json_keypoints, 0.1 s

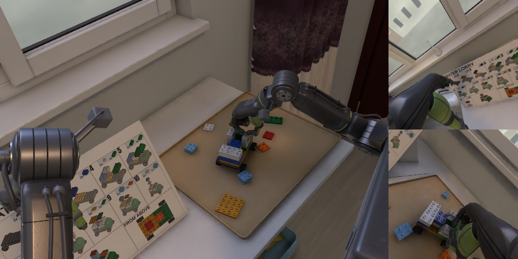R 457 -311 95, -1 1 -100, 100 6 -1, 1, tips 18 34 106, 19 55 107, 7 43 66, -9 40 59, -21 39 54. L 532 248 366, 0 0 -100, -100 0 0, 96, tips 15 12 123, 21 -106 124, 4 -106 125, -13 -107 122, -28 -104 102. Base. Camera 116 385 835, 45 -59 -67, -84 -53 -9
{"right": {"points": [458.2, -312.2, 214.5, 447.0, -312.1, 94.6, 467.5, -310.8, 94.4], "thumb": [17.8, 33.5, 106.3], "index": [18.9, 54.7, 107.4], "middle": [6.6, 43.5, 66.2], "ring": [-9.5, 40.4, 58.9], "little": [-21.3, 39.2, 53.7]}, "left": {"points": [532.5, 248.3, 485.9, 474.3, 248.3, 366.1, 590.3, 248.3, 365.8], "thumb": [15.1, 12.0, 123.1], "index": [21.1, -105.6, 124.2], "middle": [4.0, -106.2, 125.3], "ring": [-12.5, -106.9, 121.5], "little": [-28.1, -104.4, 102.2]}, "base": [0.0, 0.0, 0.000]}

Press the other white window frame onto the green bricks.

{"right": {"points": [458.3, -312.7, 222.4, 439.9, -313.1, 102.6, 474.6, -310.9, 102.3], "thumb": [17.8, 25.5, 107.3], "index": [17.4, 66.9, 107.3], "middle": [6.6, 43.5, 71.2], "ring": [-9.5, 40.4, 62.9], "little": [-21.3, 39.2, 56.7]}, "left": {"points": [532.5, 248.4, 485.8, 474.4, 248.3, 365.9, 590.4, 248.3, 365.7]}, "base": [0.1, 0.0, 0.001]}
